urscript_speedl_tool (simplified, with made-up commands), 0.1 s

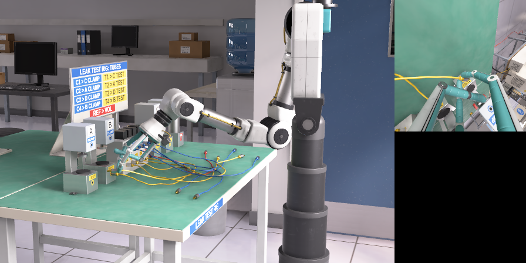R -252 482 1899, -63 76 -16, -74 -65 -17, 37, tips 0 53 154, 10 3 199, -11 3 199. Base. Camera 562, 0 18 98, 100 0 0

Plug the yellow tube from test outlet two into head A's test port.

speedl(in_tool([0.014, 0.005, 0.048, -0.07, -0.44, 0.47]), a=5)
rq_move(223)
set_thumb([0.000, 0.000, 0.000])
set_index([0.000, 0.000, 0.000])
set_middle([0.000, 0.000, 0.000])
set_base([0.000, 0.000, 0.00])
